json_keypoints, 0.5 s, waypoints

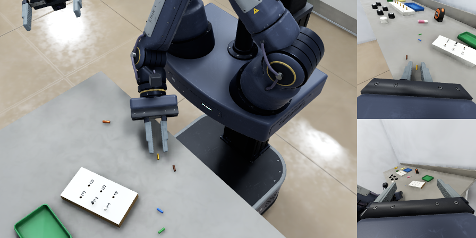R 410 -235 227, 53 84 -7, 82 -53 -20, 110. L 382 96 25, 50 70 -50, 81 -58 0, 22. Camera 681 494 777, -41 -45 -79, -74 67 0
{"right": {"points": [346.2, -336.5, 235.7, 356.5, -200.5, 240.1, 463.5, -269.9, 214.6]}, "left": {"points": [321.7, 11.7, 84.4, 399.1, 84.1, 24.5, 365.2, 108.4, 24.5]}}

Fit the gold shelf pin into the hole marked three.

{"right": {"points": [346.2, -336.7, 235.7, 356.5, -200.7, 239.9, 463.4, -270.1, 214.6]}, "left": {"points": [322.0, 11.0, 74.9, 397.5, 84.6, 15.0, 368.8, 105.6, 15.2]}}
